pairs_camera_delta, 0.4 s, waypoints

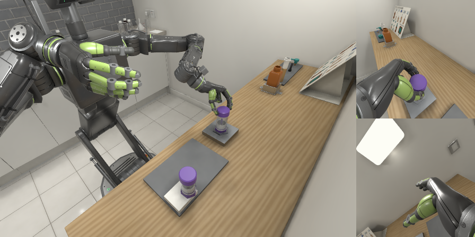R -97 -115 362, 95 -6 31, 27 69 -68, 96, tips 15 -12 123, 21 106 124, 4 106 125, -13 107 122, -28 104 102. L 188 -38 734, 34 93 11, -86 36 -35, 47, tips 14 -13 124, 24 -74 125, 6 -74 125, -10 -43 56, -22 -42 51. Base. Camera 1452, -7 -76 -64

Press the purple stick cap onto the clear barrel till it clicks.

R: position x=+0 y=+0 z=+0 thumb thumb_x=+0 thumb_y=+0 thumb_z=+0 | L: position x=+1 y=+3 z=+3 rotation rx=+0.7 ry=+7.5 rz=+6.4 grip=-15 thumb thumb_x=+3 thumb_y=-20 thumb_z=-3 index index_x=-1 index_y=+11 index_z=-2 middle middle_x=+0 middle_y=+10 middle_z=-2 ring ring_x=+0 ring_y=+1 ring_z=+0 little little_x=+1 little_y=+0 little_z=+0 | base forward=+0 left=+0 turn_left=+0.0
